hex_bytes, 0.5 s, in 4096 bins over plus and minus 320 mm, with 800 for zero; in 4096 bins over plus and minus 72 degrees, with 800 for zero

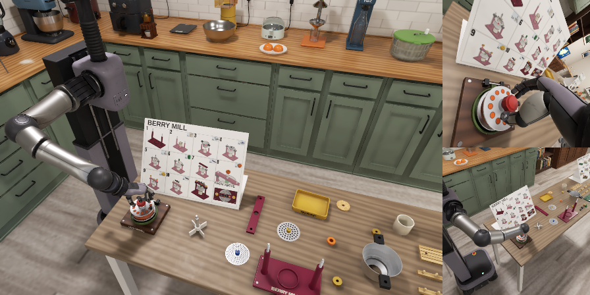R -300 824 690, 0 100 0, 88 0 48, 40, tips 12 13 104, 20 65 105, 5 65 105, -8 34 55. Base. Camera 921, -1 64 77, 100 1 0

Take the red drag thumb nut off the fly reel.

800800800800800800B218058267FC7FE7CB7FD8007CC7FB800800800800800800
